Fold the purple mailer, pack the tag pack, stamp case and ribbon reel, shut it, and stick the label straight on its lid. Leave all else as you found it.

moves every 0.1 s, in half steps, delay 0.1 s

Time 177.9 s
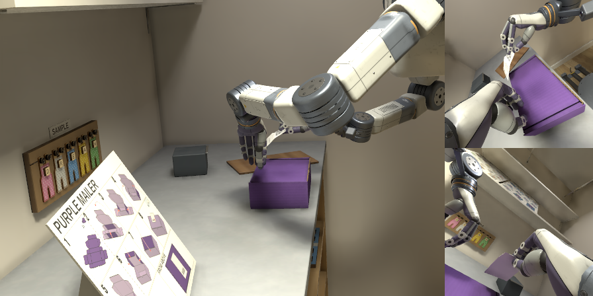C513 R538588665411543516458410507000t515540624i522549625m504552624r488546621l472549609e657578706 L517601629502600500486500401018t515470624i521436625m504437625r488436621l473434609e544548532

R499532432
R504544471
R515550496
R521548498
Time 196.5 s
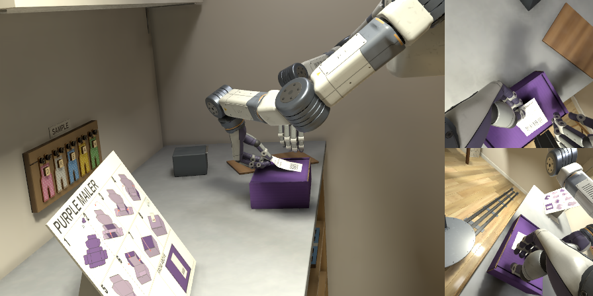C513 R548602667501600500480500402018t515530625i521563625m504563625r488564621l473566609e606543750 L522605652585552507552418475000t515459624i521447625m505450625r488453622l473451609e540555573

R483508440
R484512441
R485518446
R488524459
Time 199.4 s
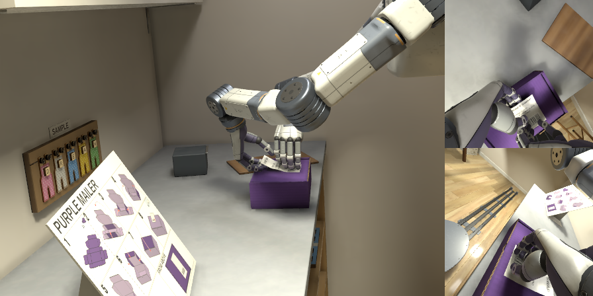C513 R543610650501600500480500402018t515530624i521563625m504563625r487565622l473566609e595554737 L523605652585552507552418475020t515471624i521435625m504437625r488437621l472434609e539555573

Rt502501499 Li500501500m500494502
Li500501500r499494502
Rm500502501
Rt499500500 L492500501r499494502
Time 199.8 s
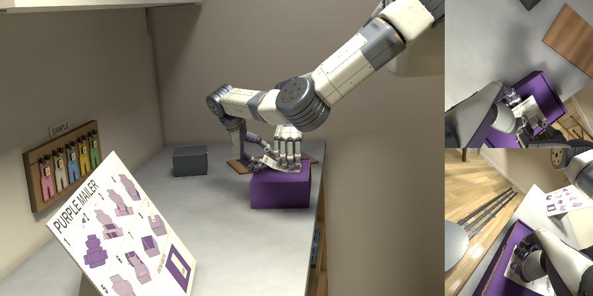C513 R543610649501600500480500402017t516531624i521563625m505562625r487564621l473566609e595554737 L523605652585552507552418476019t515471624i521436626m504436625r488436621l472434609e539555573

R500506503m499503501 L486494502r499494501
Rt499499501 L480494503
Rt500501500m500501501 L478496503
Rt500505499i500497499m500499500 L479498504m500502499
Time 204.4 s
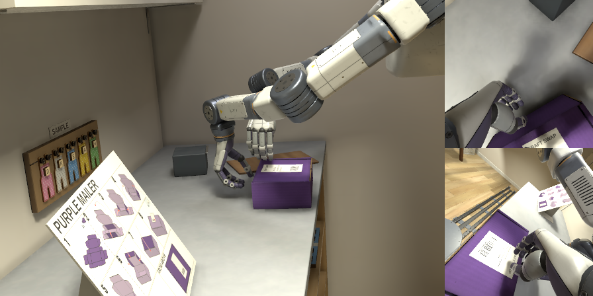C513 R525601656501600500480500402018t515530625i521563626m504563625r487564621l473566609e586548736 L504617651565576501575436484020t514471625i521436626m504436626r488435622l472434609e537551578

R556462579 L500430407511516528500
R559466584 L515432406511516528500
R556468582 L534436408510516530500
R554470578 L545440406510516530500e538476363
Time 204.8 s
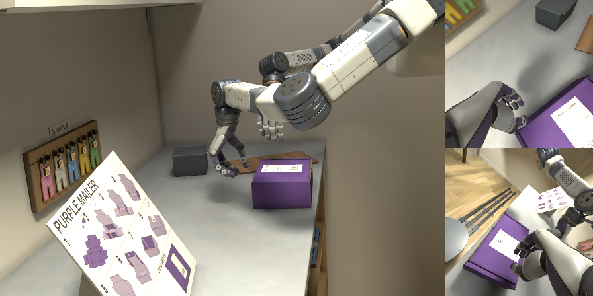C513 R535591670501600500480500402018t515530625i521563626m504563625r487564621l473566609e598541748 L503604633548588501584454470020t515471625i521436626m504436626r488435622l472434609e538549550

R546474565 L554442408511516528500e547470368
R538476553 L554446411512516527500e554464375
R529484542 L550452420509514524500
R520488533 L542460431507512520500
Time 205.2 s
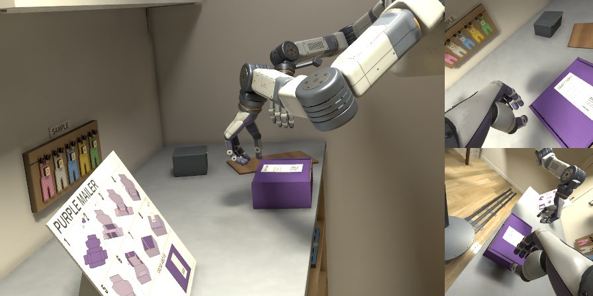C513 R544586683501600500480500402018t515530625i521563626m504563625r487564621l473566609e611532756 L512592615529596504588475459020t515471625i521436626m504436626r488435622l472434609e547544524

R515492524 L531468448506510515500
R510494517 L524478461506508512500
R506498509 L516484475504504508500
L512490481501502506500
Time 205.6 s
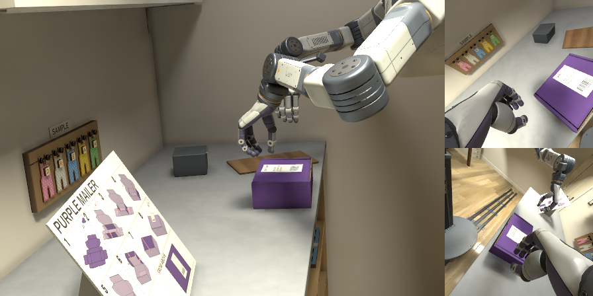C513 R548584689501600500480500402018t515530625i521563626m504563625r487564621l473566609e616529758 L518586604517598507587488451020t515471625i521436626m504436626r488435622l472434609e556537509

L504494491500502503500
L501498496
hold
hold
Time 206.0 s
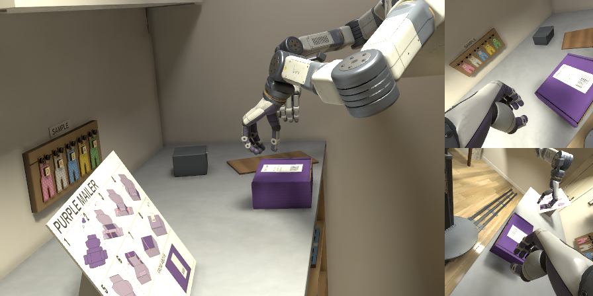C513 R548584689501600500480500402018t515530625i521563626m504563625r487564621l473566609e617528758 L520584601514599508586491450020t515471625i521436626m504436626r488435622l472434609e559535505

hold
R496514465t500497500i500503500m500503500r500503500l500503500
R491530428t500494500i500505500m500506500r500505500l500506500
R488540406i500505500r500505500
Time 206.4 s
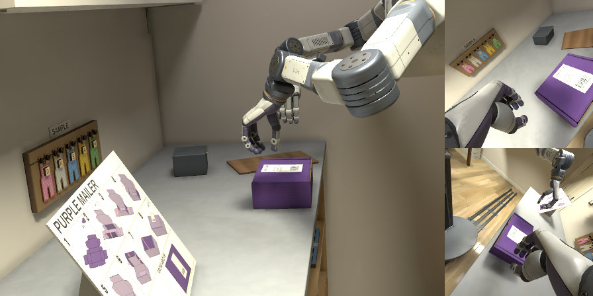C513 R548585685501600500480500402021t515529625i521565626m504565625r487566621l473568609e616529758 L520584602514599508586491450020t515471625i521436626m504436626r488435622l472434609e559535505

R486540405500502500500t500496500i500504500m500504500r500504500l500504500e442548464
R488540406t500496500i500504500m500504500r500504500l500504500
R488538409i500504500r500504500
R488538409r500502500
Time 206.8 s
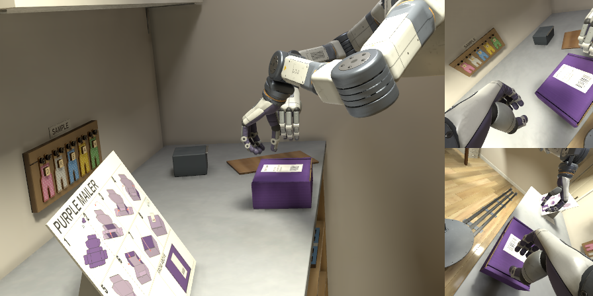C513 R545593667502600500479500402033t515523625i521571626m504571625r487572622l473574609e604540751 L520584601515599508586491450020t515471625i521436626m504436626r488435622l472434609e559535505

R490540410
R492548431t500499500
R495556456
R497552480
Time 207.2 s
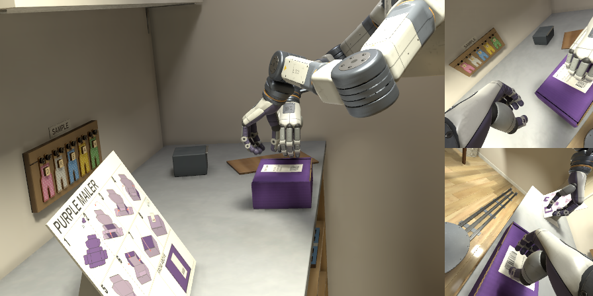C513 R543602651502600500479500402036t515522625i521573626m504572625r487573622l473575609e595550741 L520584601515599508586491450020t515471625i521436626m504436626r488435622l472434609e559535505

R500544493
R501532498
R499522502
R500512500
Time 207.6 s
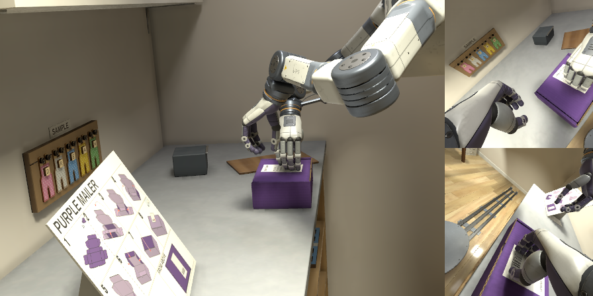C513 R543610649501600500479500402036t515521625i521573626m504572625r487573622l473575609e595554737 L520584602515599508586491450020t515471625i521436626m504436626r488435622l472434609e559535505

hold
Rm500501501
Rt500501500m500502501
hold
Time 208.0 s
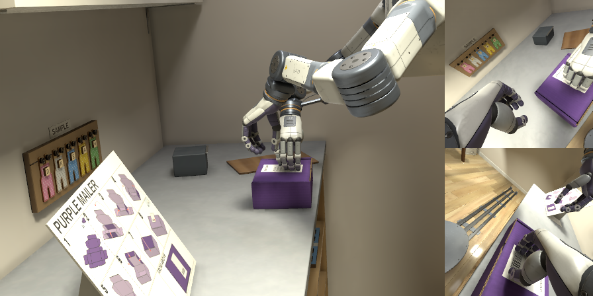C513 R543610649501600500479500402037t515520624i521572626m504571625r487573622l473575609e595554737 L520584601514599508586491450020t515471625i521436626m504436626r488435622l472434609e559535505

hold
R502474511t500502500
R502438524
R503422550t500501500
R510434573t500499500
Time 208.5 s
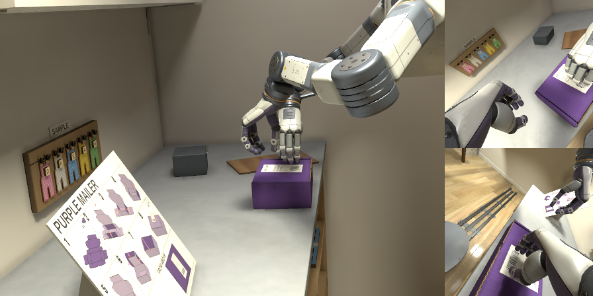C513 R543603652501600500479500402036t515522624i521573626m504573626r487573622l473575609e595552739 L520584601515599508586491450020t515471625i521436626m504436626r488435622l472434609e559535505

R516448589t500499500m500499500
R515454594
R513460592
R511462588
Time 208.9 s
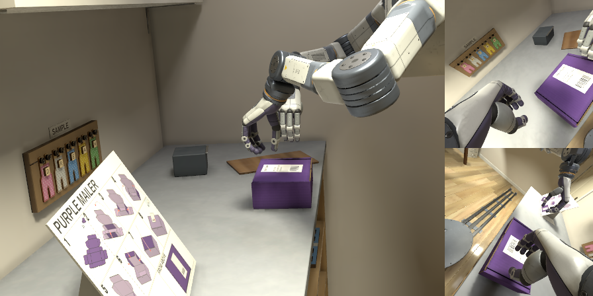C513 R546592669501600500479500402036t515521624i521573626m504572626r487573622l473575609e604541750 L520584601515599508586491450020t515471625i521436626m504436626r488435622l472434609e559535505

R509466574
R509472562
R505480546
R505486536
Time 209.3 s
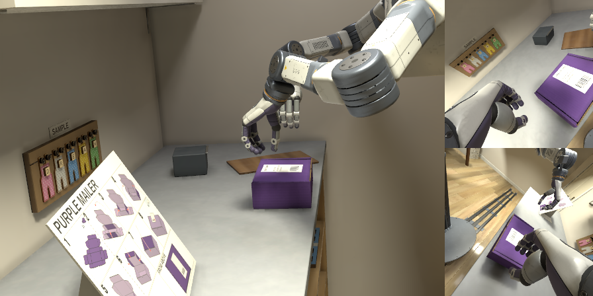C513 R548586683501600500479500402036t515521624i521573626m504572626r487573622l473575609e613532756 L520584601515599508586491450020t515471625i521436626m504436626r488435622l472434609e559535505

R502490527
R503492520
hold
hold
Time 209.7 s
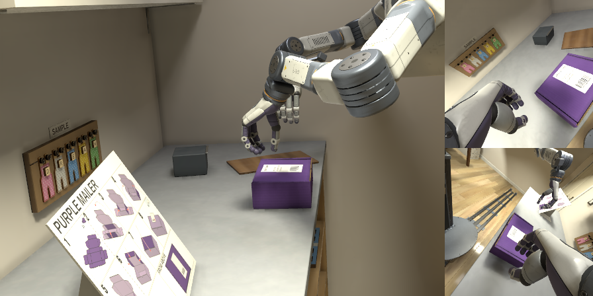C513 R548584689501600500479500402036t515521624i521573626m504572626r487573622l473575609e617529758 L520584601515599508586491450020t515471625i521436626m504436626r488435622l472434609e559535505

hold
L500500500
hold
hold
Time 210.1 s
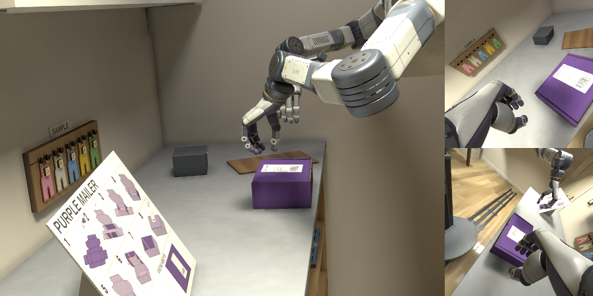C513 R548584689501600500479500402036t515521624i521573626m504572626r487573622l473575609e617529758 L520584601515599508586491450020t515471625i521436626m504436626r488435622l472434609e559535505

hold
hold
hold
hold
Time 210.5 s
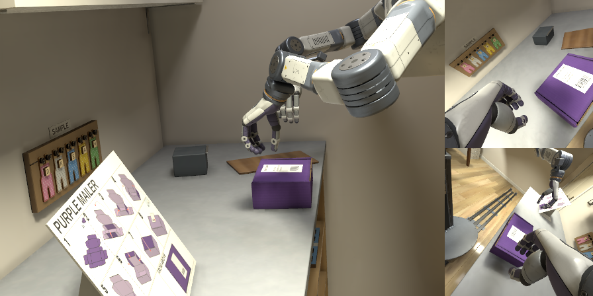C513 R548584689501600500479500402036t515521624i521573626m504572626r487573622l473575609e617529758 L520584601515599508586491450020t515471625i521436626m504436626r488435622l472434609e559535505

done
